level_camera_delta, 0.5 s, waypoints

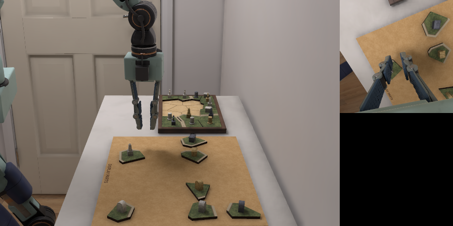R -61 460 1142, 1 100 2, 100 -1 -8, 23. Base. Camera 553, 0 36 93, 100 -1 0

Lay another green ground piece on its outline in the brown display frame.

R460513446497460501500 B500500500
